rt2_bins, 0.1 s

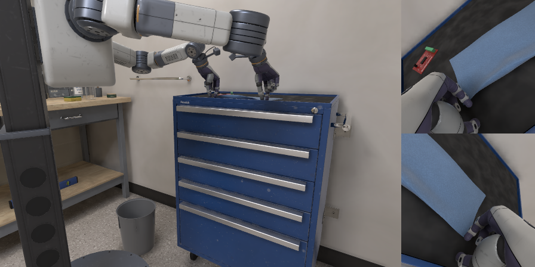R 677 -202 977, -7 -19 -98, 97 20 -10, 12, tips 15 28 125, 15 66 125, 6 44 74, -10 40 66, -22 39 59. L 603 44 977, -7 -11 -99, -96 -27 10, 11, tips 15 -29 124, 15 -65 125, 6 -44 74, -10 -40 66, -22 -39 59. Base. Camera -78 -842 1057, 55 80 -23, 82 -57 0

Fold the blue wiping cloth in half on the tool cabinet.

0 128 128 135 128 128 128 224 128 128 128 128 128 128 128 128 128 128 128 128 128 128 128 128 128 132 128 128 128 227 128 128 128 128 128 128 128 128 128 128 128 128 128 128 128 128 128 128
